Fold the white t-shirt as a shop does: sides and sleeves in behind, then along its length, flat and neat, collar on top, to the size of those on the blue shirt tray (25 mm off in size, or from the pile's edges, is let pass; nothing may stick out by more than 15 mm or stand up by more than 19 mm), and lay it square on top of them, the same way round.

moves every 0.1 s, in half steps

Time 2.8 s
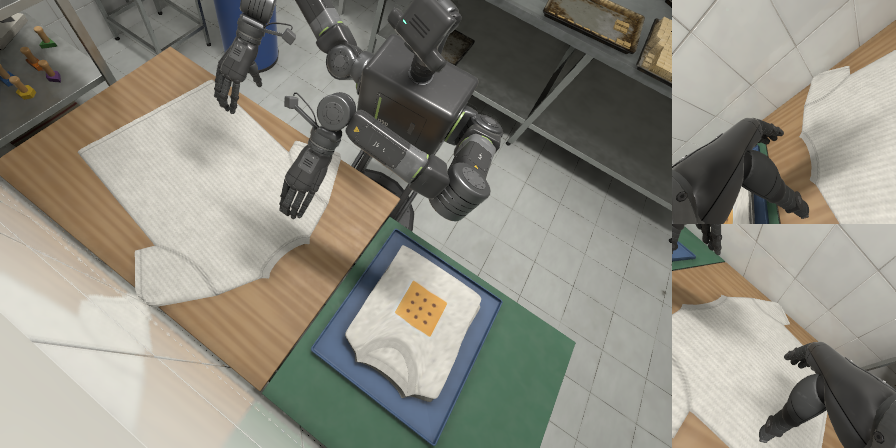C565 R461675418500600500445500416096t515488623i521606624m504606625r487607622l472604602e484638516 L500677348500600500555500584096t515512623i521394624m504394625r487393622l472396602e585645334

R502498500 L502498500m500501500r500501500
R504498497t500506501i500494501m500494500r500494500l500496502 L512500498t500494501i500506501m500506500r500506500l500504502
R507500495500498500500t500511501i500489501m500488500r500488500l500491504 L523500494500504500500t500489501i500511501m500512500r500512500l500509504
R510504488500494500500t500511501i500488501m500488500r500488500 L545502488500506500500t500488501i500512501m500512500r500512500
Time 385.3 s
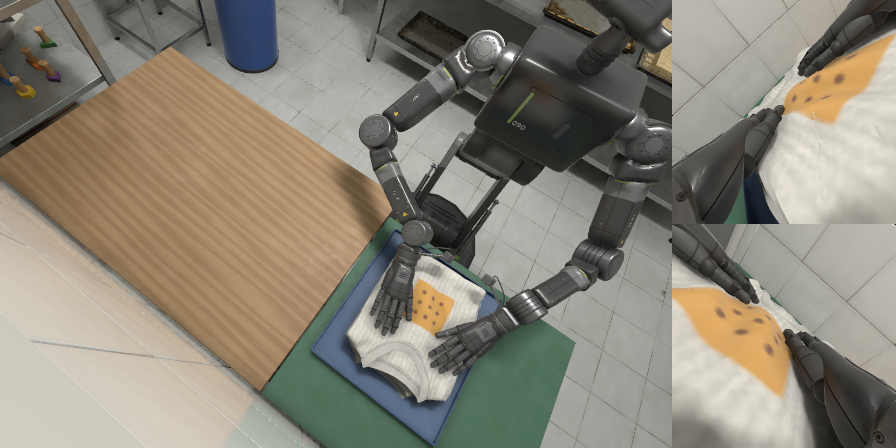C565 R570736294490595470468469410031t556604574i526643596m504656598r482645598l460623586e555688404 L610736268477596485581527552029t555396574i527356597m504347602r482355597l460377585e711702321

Ri501500501
Lm499501501
hold
Rm500499501
Li500501500
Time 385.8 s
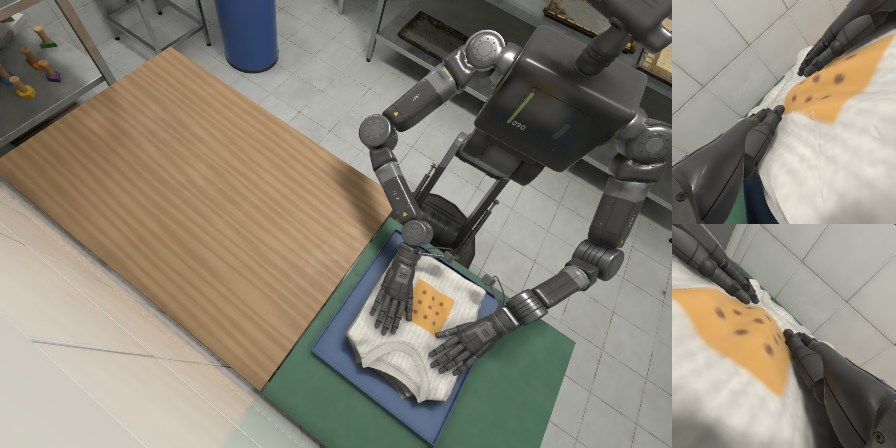C565 R570736294490595470468469410030t556604574i527643597m504654601r482645598l460623586e555688404 L610736268477596485581527552029t555396574i527356597m504347602r482355597l460377585e711702321

Rm500499501 Lr501501501
Rm500499501
Lm500500501
Ri499500500m500499501 Li500501501r500501501
Li500501502
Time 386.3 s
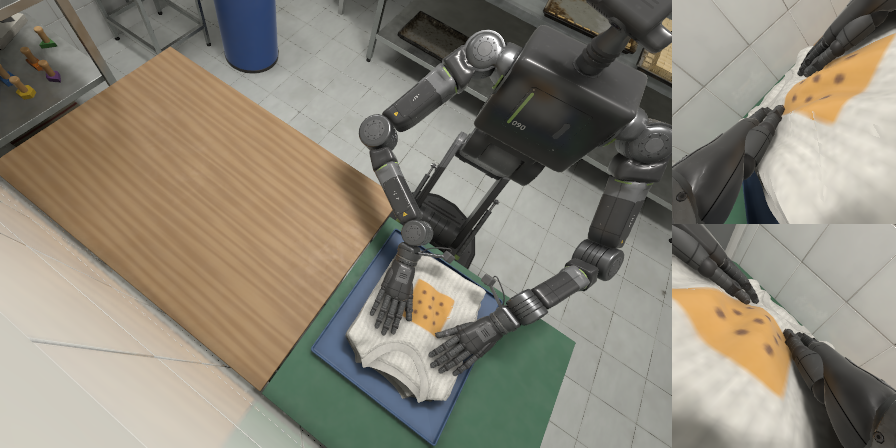C565 R570736294490595470468469410029t556604574i527643597m504653602r482645598l460623586e555688404 L610736268477596485581527552029t555396574i527357596m504346602r483355597l460377585e711702321

hold
hold
R500496502 Li500500501
R500494502 Lm500501501
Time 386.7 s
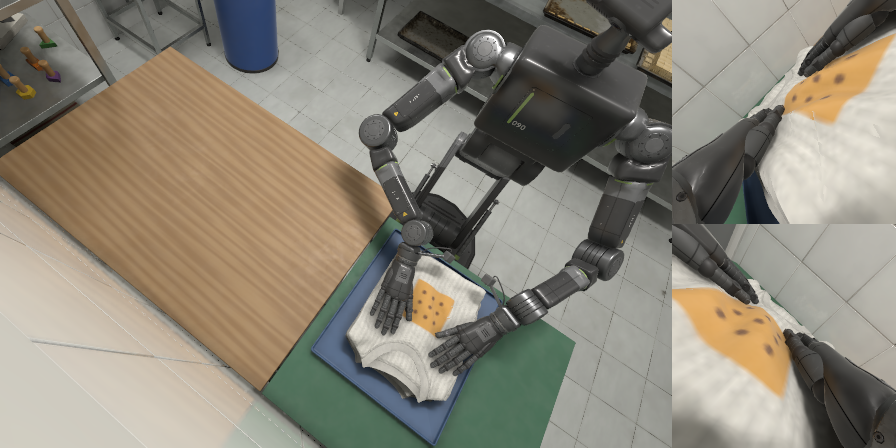C565 R570736294490595470468469410029t556604574i526644597m504653602r482645598l460623586e555688404 L610736268477596485581527552029t555396574i527357597m504346602r483355597l460377585e711702321

R500492500
R500492500 Li500501500
R502490500 Li500499499
R502488502i501500500 Li500500499
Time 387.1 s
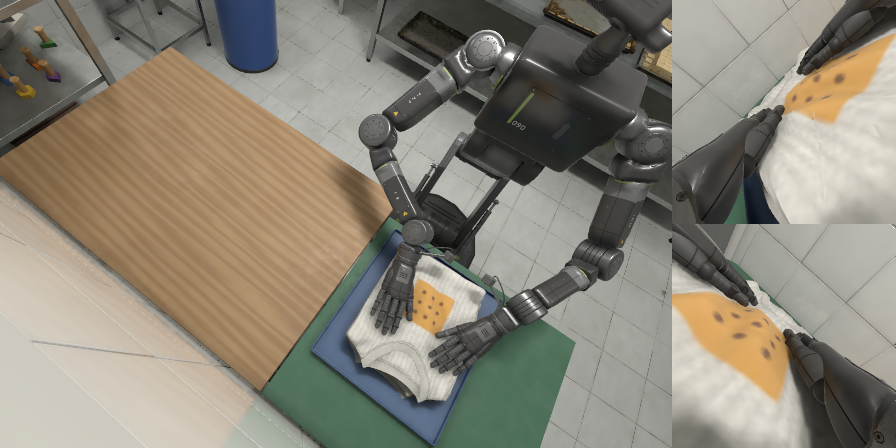C565 R570734294490595471468469410029t556604574i526644597m504653602r482645598l460623586e555688404 L610736268477596485581527552029t555396574i527356596m504347602r483355598l460377585e711702321

R500488502m500501500 Lr499501501
R500486502 Lm499501501
R500484502
R500482500
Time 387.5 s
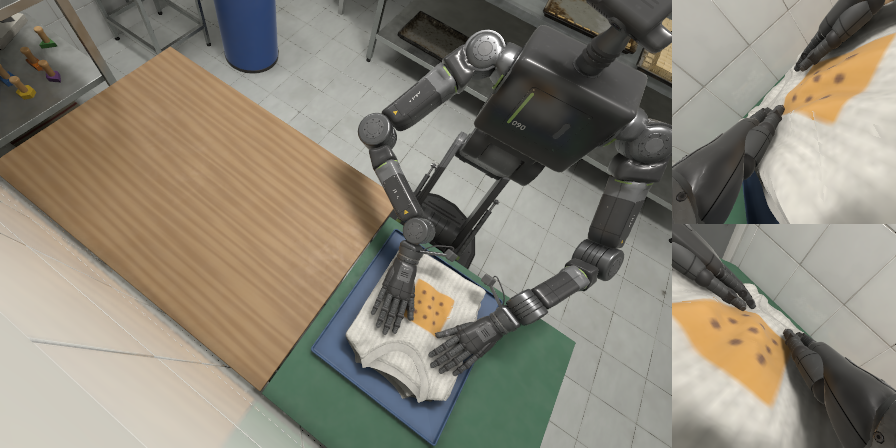C565 R570732294490595471468469410030t556604574i527644597m504654602r482645598l460623586e554687404 L610736268477596485581527552029t555396574i527357596m504347602r482355598l460377585e711702321

R500482500 L500496502
R502482502 L500488502i500500501
R502482502e493486497 L500480502
R500480502 L502474500m500500501
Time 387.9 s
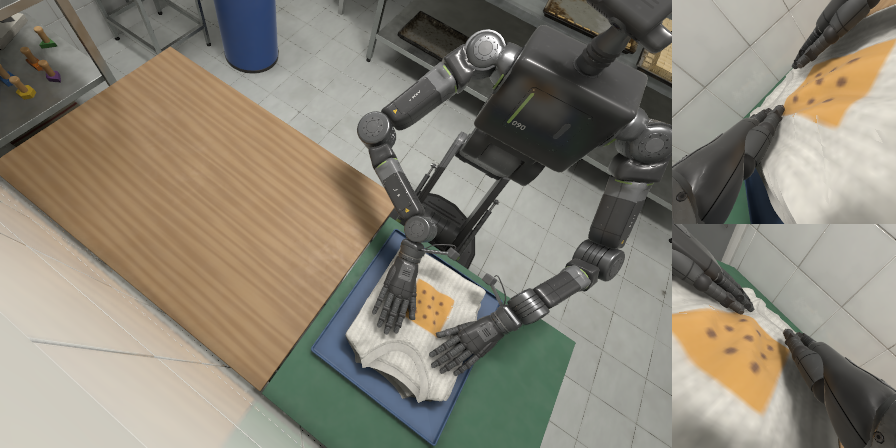C565 R570729294490595471469469410030t556604574i527644597m504654602r482645598l460623586e553685404 L610734268478596486581526552029t555396574i527356597m504347603r482356598l460377585e711702321

R500478502 L500468500r501500500
R500476502 L500466502m501500500
R500476502 L500464502500498500500m501499498r500499499
R499474506502502500500 L505464503502494500500m500498497
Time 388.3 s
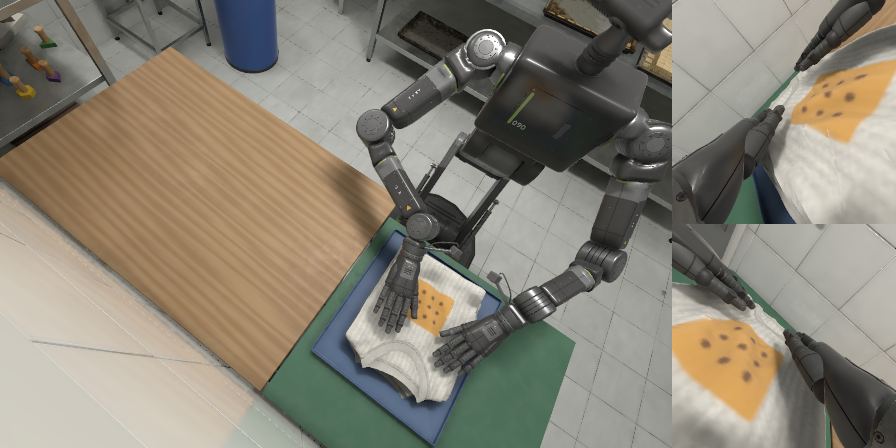C565 R570725294490595471468469410030t556604574i527644597m504654602r482645598l460623586e552683403 L610728268478596486581526552028t555396574i527357597m504349605r483356598l460377585e711700320

R502470512504504497500 L509460506502492498500m500497497
R503466518506504497500 L514458510504490497500
R502464522506504499500 L516454511504490497500
R500464524504504499500 L519454513502490498500m500499498
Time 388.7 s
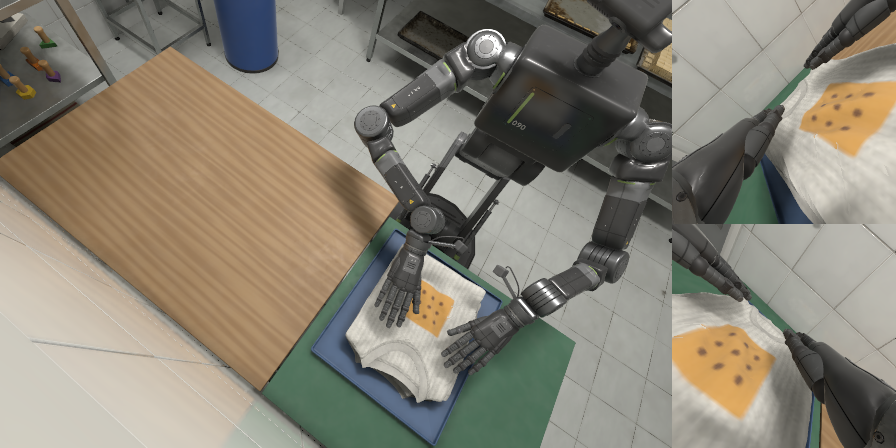C565 R570719297490596474466472410030t556604574i527644597m504654602r482645598l460623586e550681404 L613720269480597486577524558029t555396574i527357597m504346602r482355597l460377585e712700319

R501464526504504497500 L521454515501492496500
R501464528504504497500 L523458514501492496500m500501500
R501464528504504499500 L522460512502492498500
R499464529504504499500 L522462512502492498500
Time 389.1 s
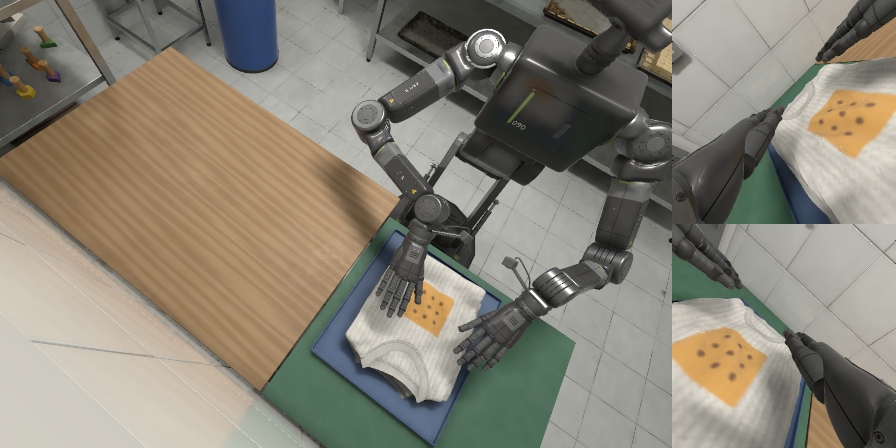C565 R570712302491597477463475411030t556604574i527644597m504654602r482645598l460623586e548678406 L617712272483597486574522563029t555396574i527357597m504347602r482355597l460377585e713698318

R497464531504504499500 L525462514504492497500e512486488
R496466533504504497500e482478513 L525460514502494498500
R494466534504504497500 L527462514502494498500
R492466536504504499500 L528462511502494498500
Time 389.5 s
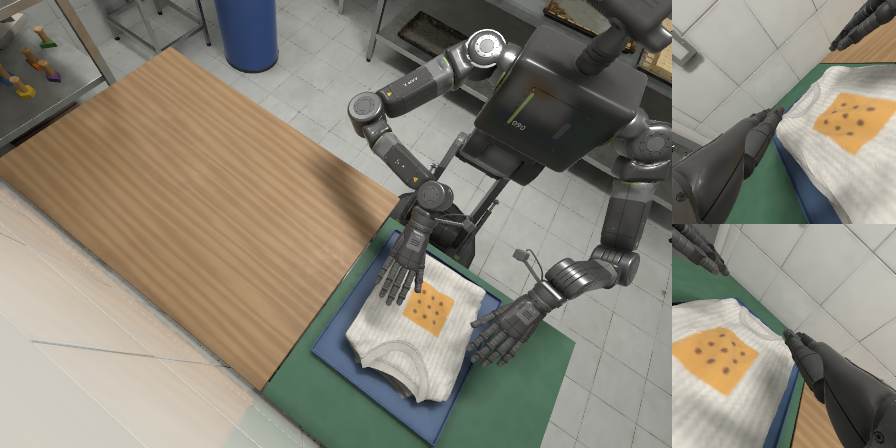C565 R569707308491597479460477411030t556604574i527644597m504654602r482645598l460623586e545674409 L622706274485598487572520566029t555396574i527357597m504347602r482355597l460377585e716696316

R492464538504504499500 L530462511502492498500
R491466540504504499500 L533464512502492498500
R489466543504502497500 L535464514502494498500
R488466545504502497500 L537464512504494497500
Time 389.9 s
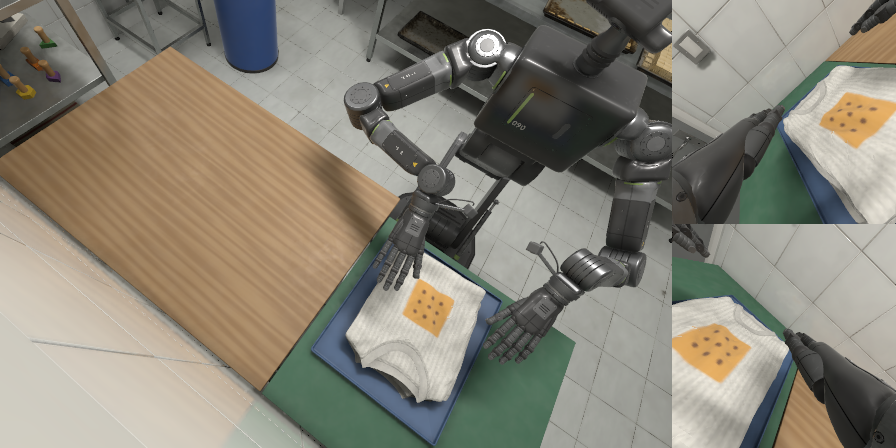C565 R567700315492598481458479412030t556604574i527644597m504654602r482645598l460623586e542671414 L628699276487598487569519570029t555396574i527357597m504347602r482355597l460377585e719694314

R488464545504504499500 L537464512504494497500
R486464547504504499500 L539466511502492498500
R484464549504504499500 L541466513502492498500
R483466552504502497500 L543468515502494498500
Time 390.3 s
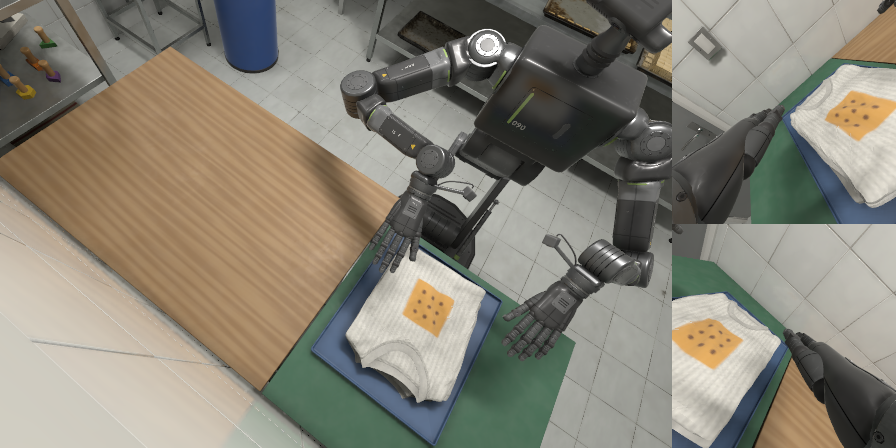C565 R565694324492598484456482412030t556604574i527644597m504654602r482645598l460623586e539667420 L635693278488599488566517573029t555396574i527357597m504347602r482355597l460377585e722692313

R483466552504502497500 L543468513502494498500
R483466554504504499500 L543470513502494498500
R485468551504504499500 L543470511502494498500
R486472547e489472543 L539474511502494498500
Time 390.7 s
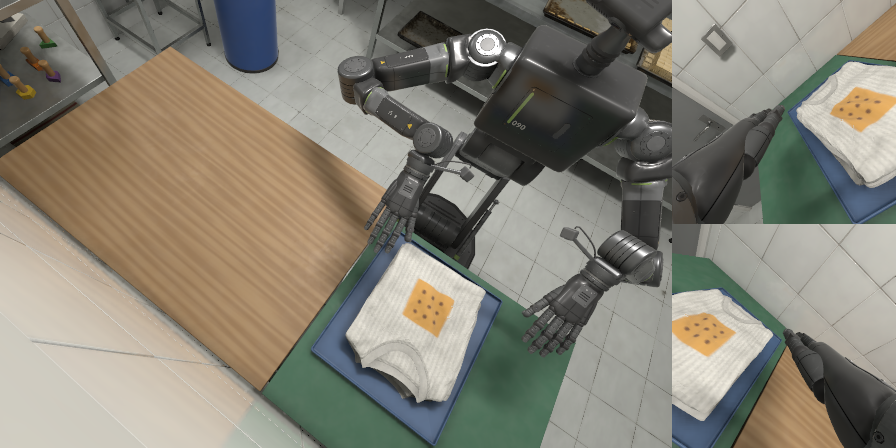C565 R561687335493599486453484413030t556604574i527644597m504654602r482645598l460623586e536663428 L644686281490599488563515576029t555396574i527357597m504347602r482355597l460377585e727690312

R485476541504502499500 L534478510502494498500
R486478537 L530482509
R489482530502502500500 L526484508502496500500
R492486524502502498500 L521488504
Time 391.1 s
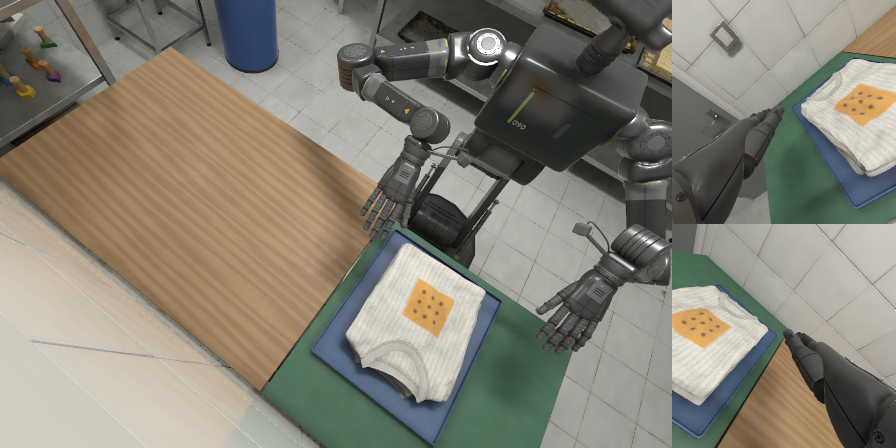C565 R558684342493599487453486413030t556604574i527644597m504654602r482645598l460623586e535659435 L650684282491599489560514578029t555396574i527357597m504347602r482355597l460377585e730688312

R495488519 L515490505
hold
R499496504 L504496501
hold
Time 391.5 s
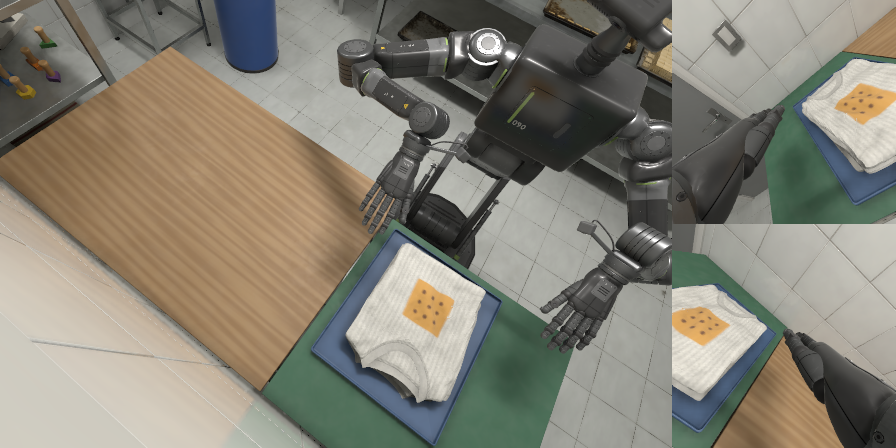C565 R558682344494599488452486413030t556604574i527644597m504654602r482645598l460623586e534658438 L651682282491599489560514579029t555396574i527357597m504347602r482355597l460377585e731687312

hold
hold
hold
R502498502
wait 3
R502500498 L495500497500498502500
R505500495500498500500 L489502494
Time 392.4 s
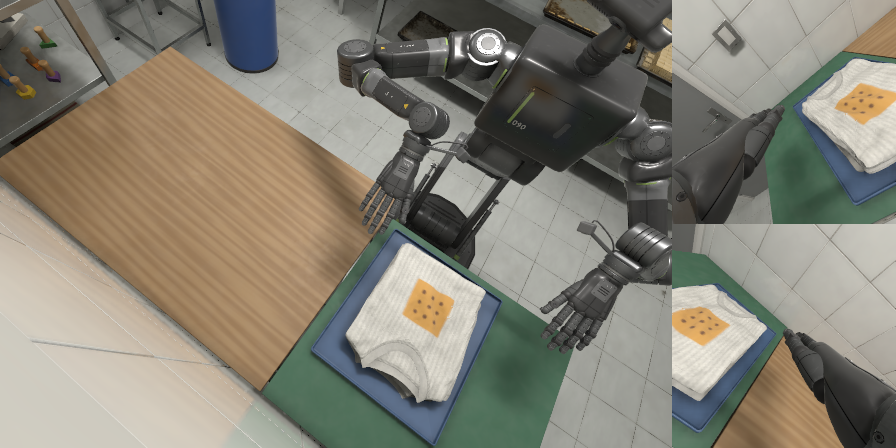C565 R558682344494599488452487413030t556604574i527644597m504654602r482645598l460623586e534658438 L651682282491599489560514579029t555396574i527357597m504347602r482355597l460377585e731687312

R509502492500496500500 L482504489501496506500
R510504488500494500500 L477504484501496508500
R512504486500494500500 L470506481502496510500
R513506483500492500500 L466508478502494512500
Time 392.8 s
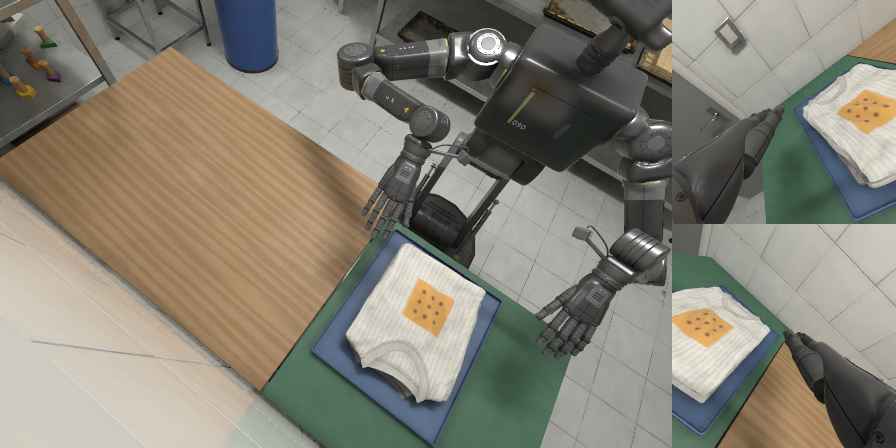C565 R559683342494599488454487412030t556604574i527644597m504654602r482645598l460623586e534659435 L647684280488599490557515580029t555396574i527357597m504347602r482355597l460377585e728689312

R515506481500492502500 L461510476502494514500
R516510477500490502500 L457512475503492516500
R519510472500488500500 L450514470503492518500
R521514470502488500500 L448516469503490518500
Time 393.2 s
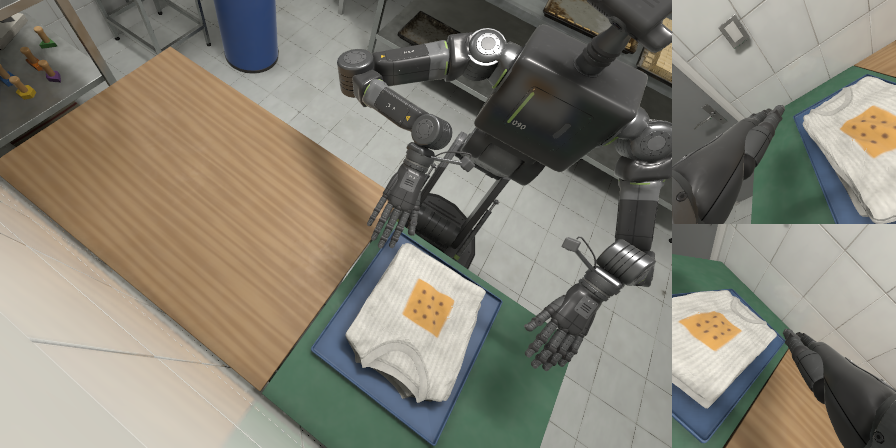C565 R562685337494599488461487409030t556604574i527644597m504654602r482645598l460623586e535661431 L638686274478597491551519584029t555396574i527357597m504347602r482355597l460377585e722692313

R521514470502488500500 L447516467503490520500
R519514468500488500500 L450516468503490520500
R519514468500488500500 L452518472503490520500
R519516468500488500500 L453518474503490520500
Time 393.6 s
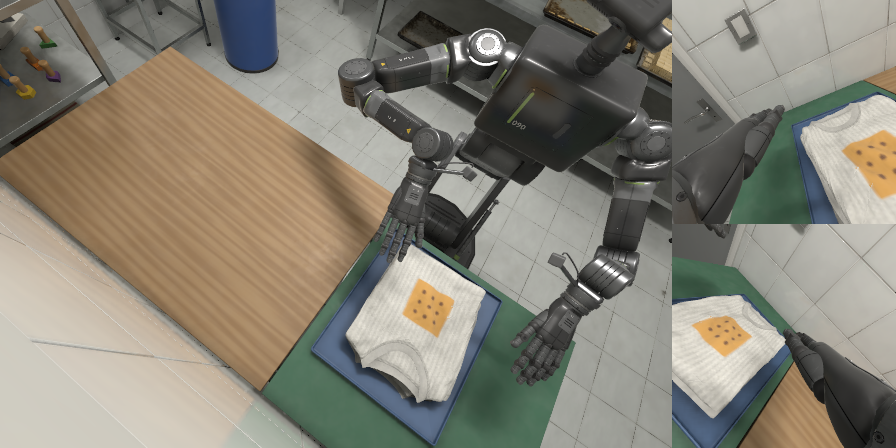C565 R566689330496599489468488406030t556604574i527644597m504654602r482645598l460623586e536663425 L627690267466594493543522587029t555396574i527357597m504347602r482355597l460377585e715696315

R519516468500488500500 L455518475504490522500
R518516466500486500500 L457518475504488522500
R516518467500486500500 L459518477503488520500
R518518464500486500500 L460518479503490520500
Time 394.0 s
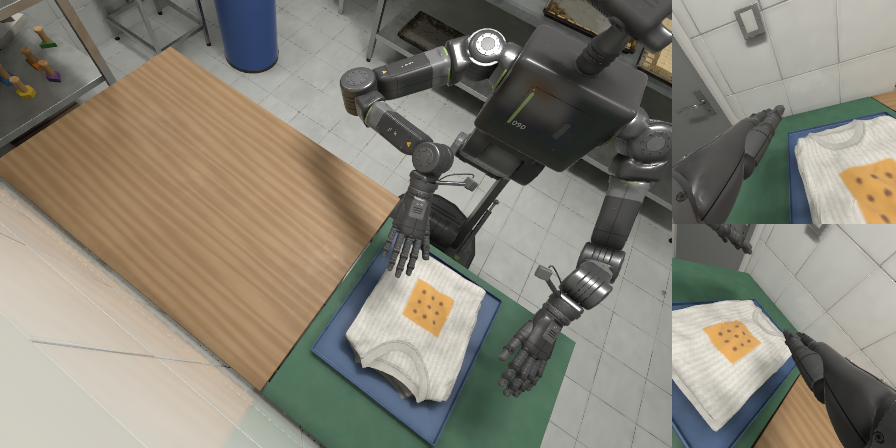C565 R569692324497599489477488403030t556604574i527644597m504654602r482645598l460623586e538665420 L617694262454589492533525591029t555396574i527357597m504347602r482355597l460377585e708699318

R516518465500488500500 L462518480503490520500
R516518465500488500500 L464520482503490520500
R514520465500488500500e509504472 L467520486504490522500
R514520465500488500500 L469520487504490522500
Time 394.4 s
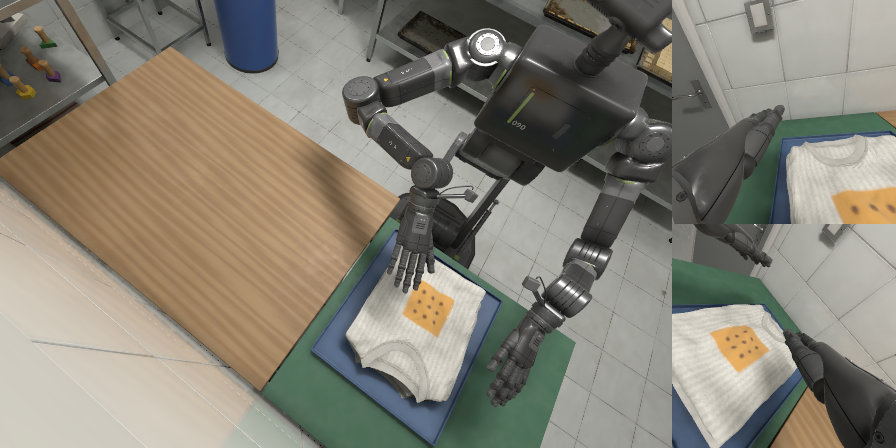C565 R572696317498599489484489402030t556604574i527644597m504654602r482645598l460623586e540667414 L610697259445583492525526593029t555396574i527357597m504347602r482355597l460377585e702702322

R514518465500488500500 L474520488503488520500
R514520465500488500500 L474520490503490520500
R514522463500486500500 L476520492503492518500
R513522461500484500500 L479520494503496516500
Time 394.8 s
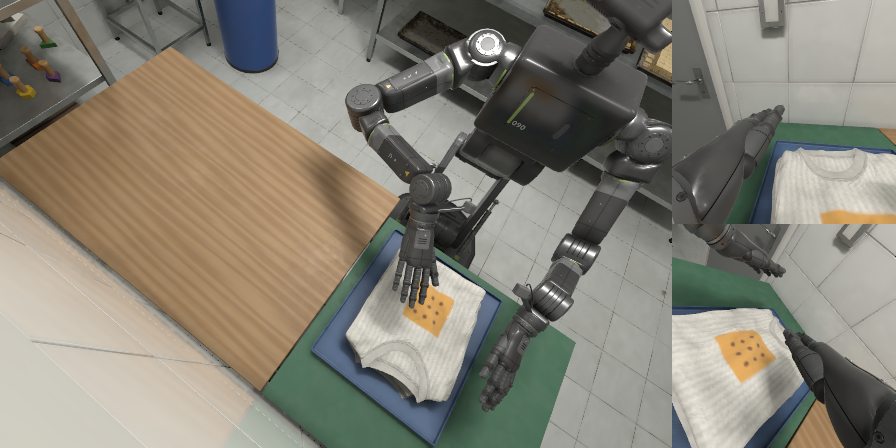C565 R574700310499599490492490401030t556604574i527644597m504654602r482645598l460623586e542668408 L604701256435575490515526595029t555396574i527357597m504347602r482355597l460377585e698706326

R513524457500484500500 L479522496504500513500
R512526453500484500500 L481522493504502511500
R511528447500484500500 L479522494504502509500
R509528446498484500500 L479522496502502510500e492498501
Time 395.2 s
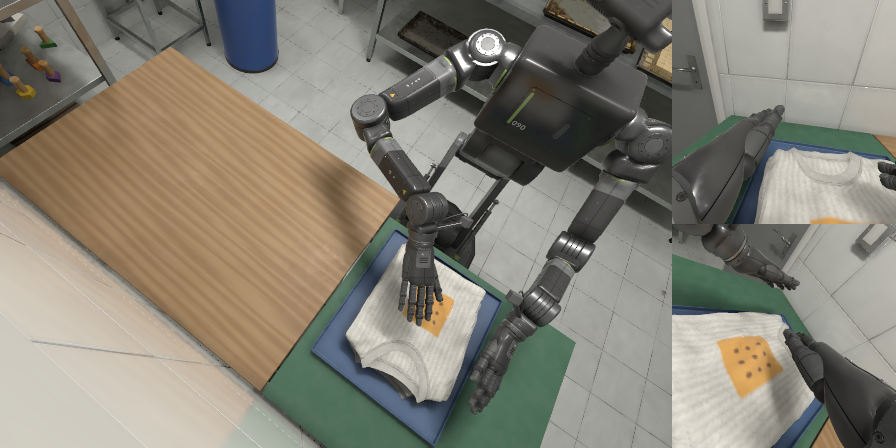C565 R577706300500600491505491401030t556604574i527644597m504654602r482645598l460623586e546670401 L599706255428569492513524596029t555396574i527357597m504347602r482355597l460377585e696707328

R509530446498484500500 L481524497502502512500e501496496
R509530448498484500500 L485524497504502511500e508492488
R507530448498484500500 L485524497504502511500e505494491
R506528452498484500500 L486524498504502509500
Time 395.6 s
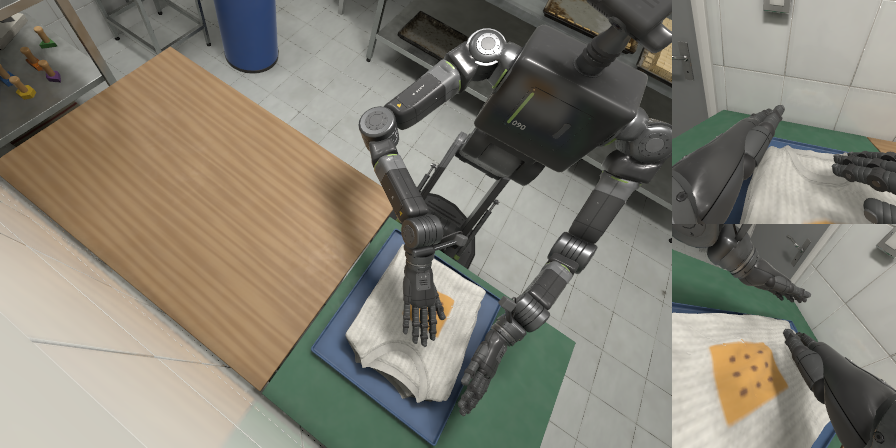C565 R578712290501600490515490402030t556604574i527644597m504654602r482645598l460623586e552671393 L596710254424564494513523596029t555396574i527357597m504347602r482355597l460377585e696706327

R505530459500484500500 L488524500504502509500
R504528467500482500500 L490522500504502511500
R502526475500482500500 L492520501504502511500
R501524484498484500500 L494518501502502510500
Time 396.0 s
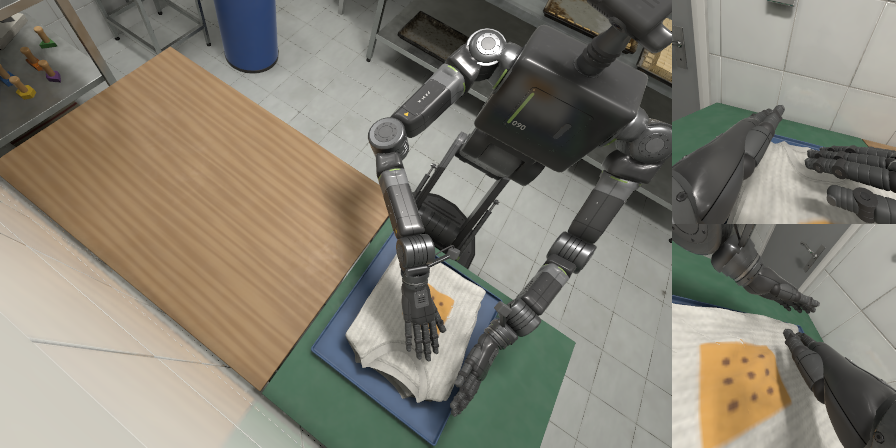C565 R579718282502600491526490404030t556604574i527644597m504654602r482645598l460623586e558672386 L593715253419559497513522597029t555396574i527357597m504347602r482355597l460377585e696706327

R503522491 L496516503501502506500
R502520500498496500500 L498516502
R501520504 L501514504
R499520504 L501514504
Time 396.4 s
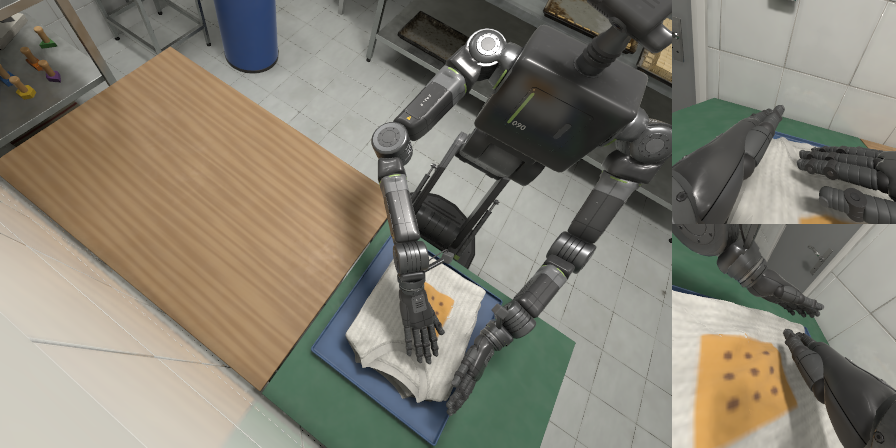C565 R579723280503599490532490406030t556604574i527644597m504654602r482645598l460623586e560674385 L592719253417556499513521597029t555396574i527357597m504347602r482355597l460377585e696706328

R500518502 L499512504
R502518500 L498512502
R500518502 L498510502
R500518502 L500510502
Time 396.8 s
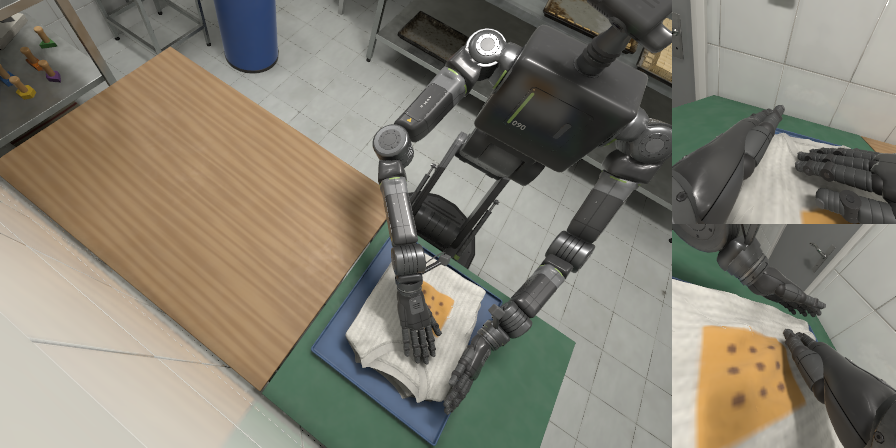C565 R579728280503599490532490406030t556604574i527644597m504654602r482645598l460623586e562676384 L592722254417556499513521597029t555396574i527357597m504347602r482355597l460377585e695706328

R500514502 L500510502
R502510502 L501508504
R500508502 L500506502
R500508502 L500504502
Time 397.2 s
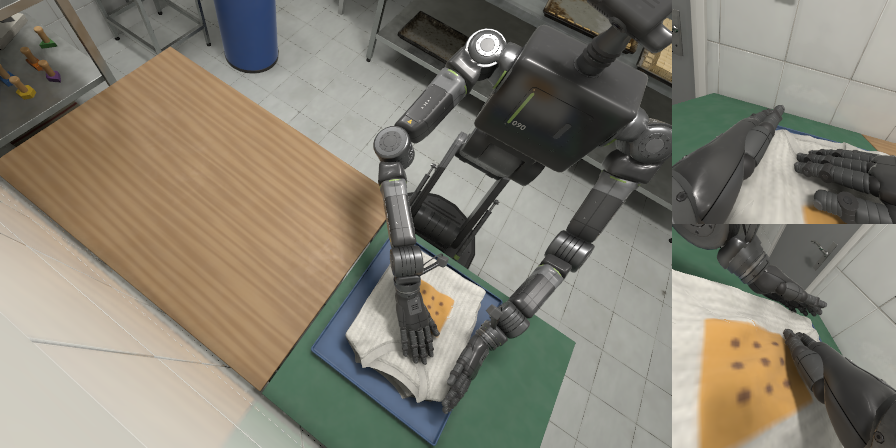C565 R579730280503599490532490406030t556604574i527644597m504654602r482645598l460623586e563677384 L592724254417556499513521597029t555396574i527357597m504347602r482355597l460377585e695707329

R500506502 L500502502
R502506502 L500502502
hold
R501502504m500500499 L502500502
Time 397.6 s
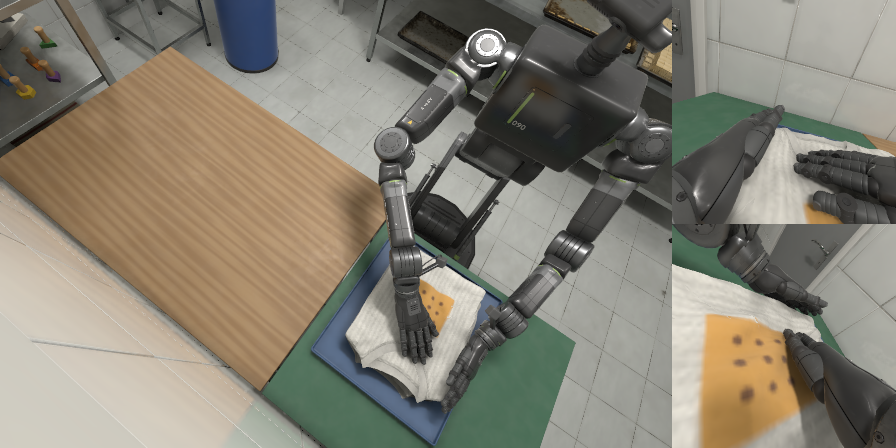C565 R579732280503599490532489406030t556604574i527644597m504654602r482645598l460623586e563678384 L592725254417556499513521597029t555396574i527357597m504347602r482355597l460377585e695707329

hold
R500500502m500500499
Rm501500499 L500498502
Rm501500498
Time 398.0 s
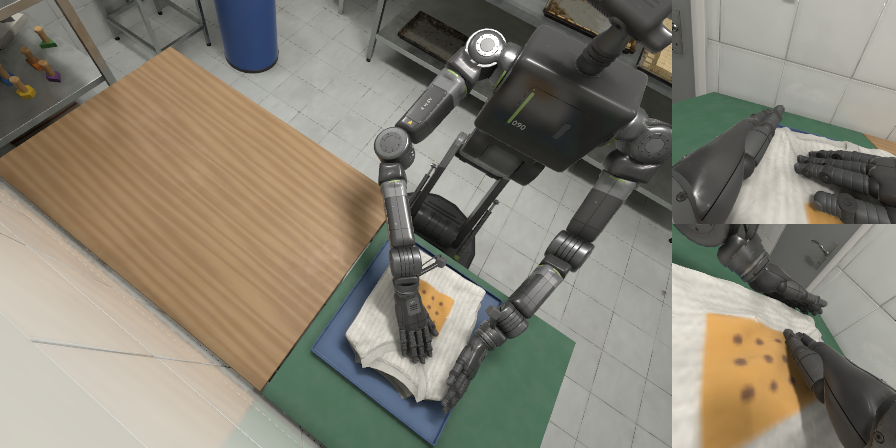C565 R579732280503599490532489406029t556604574i527644597m504652604r482645598l460623586e563678384 L592725254417556499513521597029t555396574i527357597m504347602r482355597l460377585e695707329

Rm501500498
Rm500500497
Rm500502495
Rm500504491 L500496502
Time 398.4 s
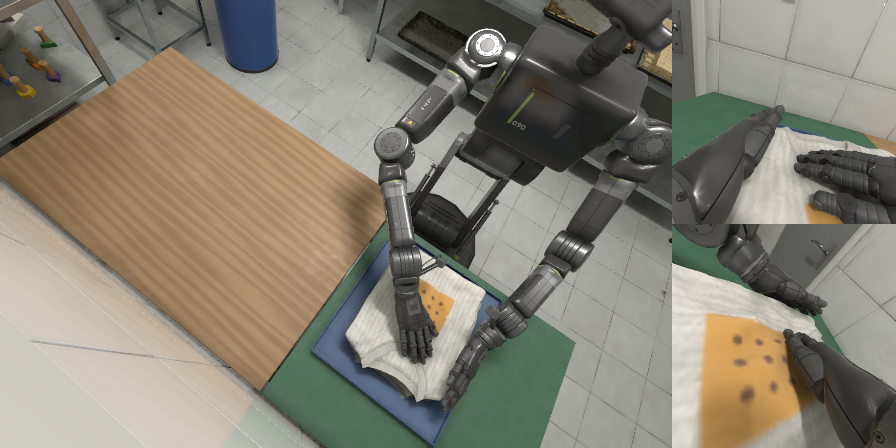C565 R579732280503599489532489406029t556604574i527644597m504653602r482645598l460623586e563678384 L592725254417556499513521597029t555396574i527357597m504347602r482355597l460377585e695707329

L501494504
Rm500503497
Ri499499500m500498505
Rm500497507
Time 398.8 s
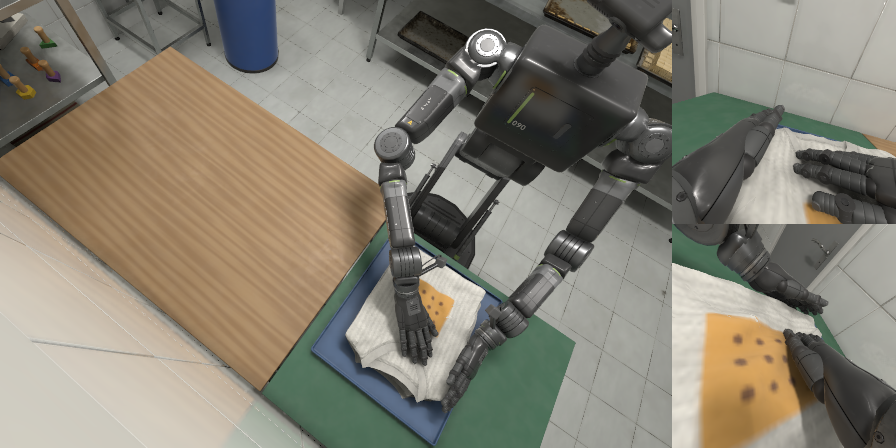C565 R579732280503599490532489406031t556604574i527644597m504657596r482645597l460623586e563678384 L592725254417556499513521597029t555396574i527357597m504347602r482355597l460377585e695707329

Rm500498504
Rm500498503
hold
Ri500500501m500498503
Rm500498502 L500498502
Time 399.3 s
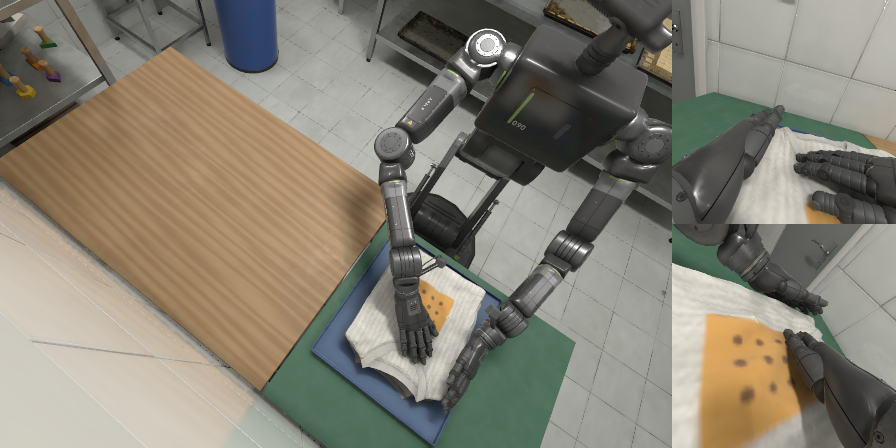C565 R579732280503599490532489406030t556604574i526643596m504655601r482645597l460623586e563678384 L592725254417556499513521597029t555396574i527357597m504347602r482355597l460377585e695707329

Rm500497502 L498498502
Rm500498502 L496498503500500502500
L495496505
L495498505
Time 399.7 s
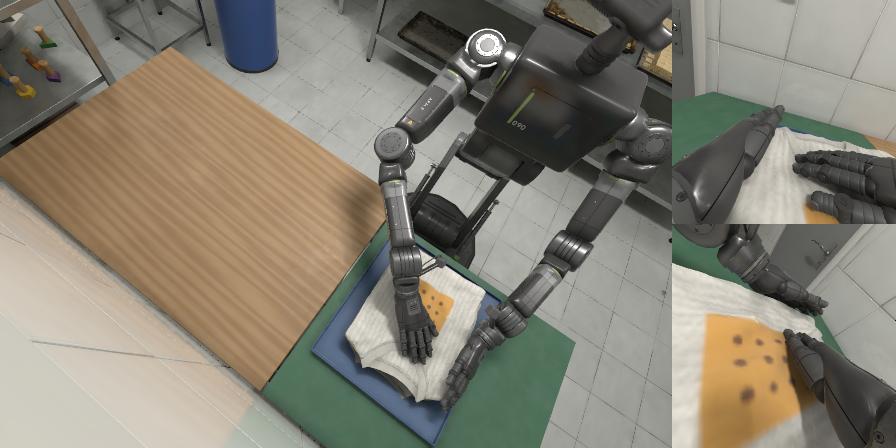C565 R579732280503599490532489406030t556604574i526643597m504654602r482645598l460623586e563678384 L591725254417555499513521597029t555396574i527357597m504347602r482355597l460377585e695707329

L493496507
L493498507
L491496508
Rm501498501 L491498508
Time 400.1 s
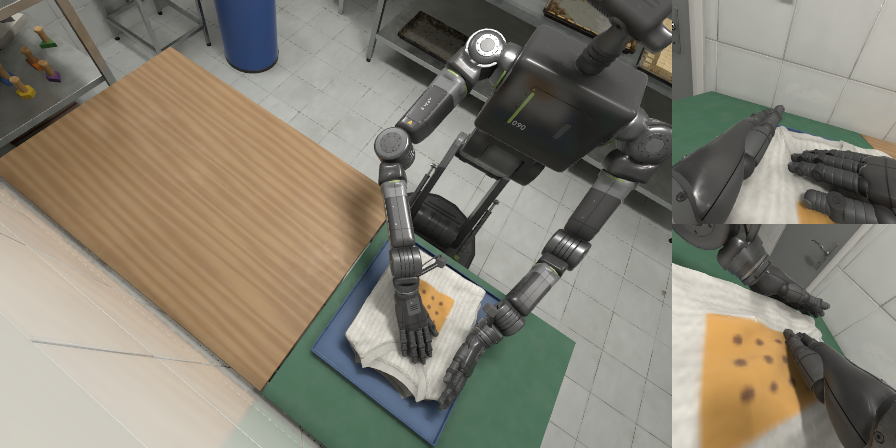C565 R579732280503599490532489406030t556604574i526643597m504653602r482645598l460623586e563678384 L590725255417555499513521597029t555396574i527357597m504347602r482355597l460377585e693707330

L491496506
L493496505
Rm500499501 L493496505
Rm500499502 L493496507
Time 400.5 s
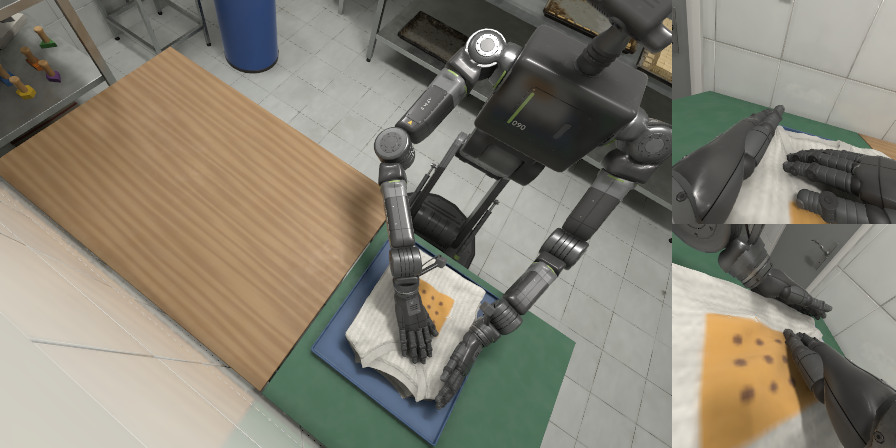C565 R579732280503599490532489406029t556604574i526643597m505653602r482645598l460623586e563678384 L588725256417555499513521597029t555396574i527357597m504347602r482355597l460377585e692707330

L493496507
Ri501500500m500499502 L493496507
L493496507
L493494507
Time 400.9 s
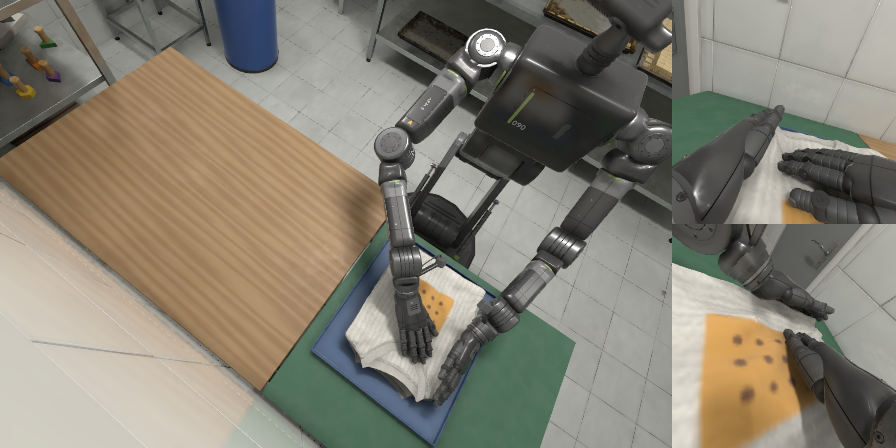C565 R579732280503599490532489406029t556604574i527643597m504653602r482645598l460623586e563678384 L586724257417555499513521597029t555396574i527357597m504347602r482355597l460377585e690708331

L493492507
L493490505
L493490505
L493490505
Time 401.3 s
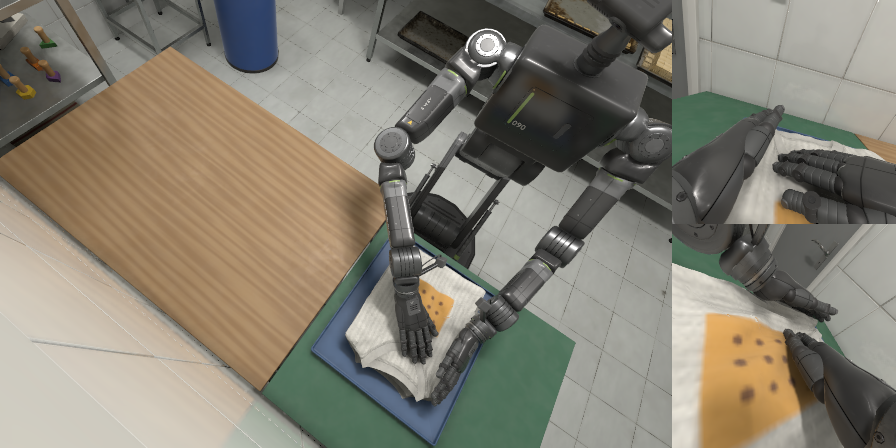C565 R579732280503599490532489406029t556604574i527643597m504653602r482645598l460623586e563678384 L585723258417555499513521597029t555396574i527357597m504347602r482355597l460377585e689708332

L493490507
Rm500500501 L493492507
L493494507
Rm500499500 L493496507
